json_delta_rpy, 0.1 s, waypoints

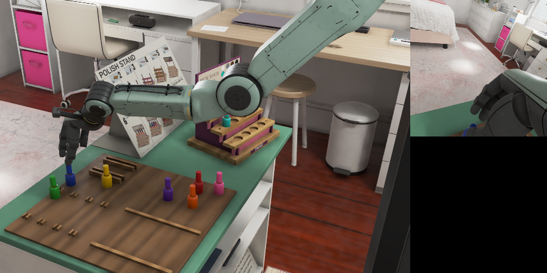R 775 -265 105, 29 9 -95, 30 -95 0, 22, tips 20 36 149, 30 77 150, 8 76 150, -13 48 79. Base. Camera 480 900 803, -6 -87 -48, -100 6 2

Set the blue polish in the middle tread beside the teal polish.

{"arm": {"position": {"x": -1.0, "y": 0.2, "z": -28.5}, "rotation": {"roll": 0.1, "pitch": -0.2, "yaw": -0.2}, "thumb": {"thumb_x": 0.1, "thumb_y": 0.8, "thumb_z": 0.0}, "index": {"index_x": 0.0, "index_y": -0.8, "index_z": 0.0}, "middle": {"middle_x": 0.0, "middle_y": 0.1, "middle_z": 0.0}, "ring": {"ring_x": 0.0, "ring_y": 0.0, "ring_z": -0.5}}, "base": {"forward": 0.0, "left": 0.1, "turn_left": 0.0}}
